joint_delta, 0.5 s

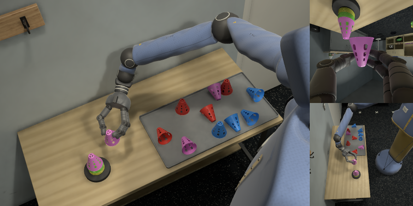R joints 65 34 -90 69 -49 51 -66, 791 -41 222, -29 88 -38, -95 -30 4, 35, tips 0 -29 176, 15 31 178, -15 26 177. Torso joints 892. Base. Camera 56 487 1570, 39 -45 -80, -82 -57 -8

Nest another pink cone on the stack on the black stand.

R452397547368540573546485t500509497i500492498m500495499 B500500500
